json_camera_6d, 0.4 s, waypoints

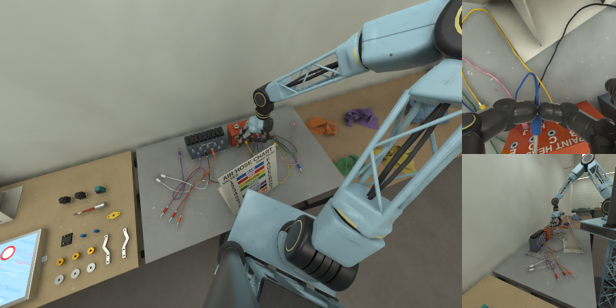R 138 -68 824, -1 57 82, -100 -5 3, 0, tips 0 -15 157, 30 94 176, 0 8 160, -30 98 175. Camera 867, 0 -46 -89
{"arm": {"position": [0.138, -0.068, 0.824], "rotation": [-0.056, 0.818, -0.573, -0.998, -0.050, 0.027], "gripper": 0.000, "thumb": [0.000, -0.015, 0.157], "index": [0.030, 0.094, 0.176], "middle": [0.000, 0.008, 0.160], "ring": [-0.030, 0.098, 0.175]}}

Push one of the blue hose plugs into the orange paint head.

{"arm": {"position": [0.082, -0.025, 0.902], "rotation": [0.357, 0.773, -0.525, -0.933, 0.319, -0.165], "gripper": 0.000, "thumb": [0.000, -0.009, 0.154], "index": [0.030, 0.094, 0.176], "middle": [0.000, 0.000, 0.155], "ring": [-0.030, 0.097, 0.176]}}
